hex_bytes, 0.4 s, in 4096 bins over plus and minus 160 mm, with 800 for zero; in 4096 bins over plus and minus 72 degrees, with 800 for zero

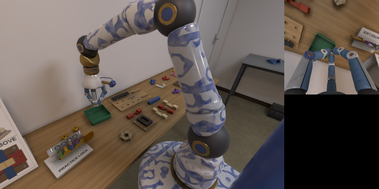R -188 388 524, 0 100 0, -73 0 -68, 7, tips 0 -12 146, 10 5 146, -10 6 146. Base. Camera 529, 3 54 84, 100 -5 0

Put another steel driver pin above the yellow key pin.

9F0C3B7D28147FD802FFF800800800800800800800800800800800800
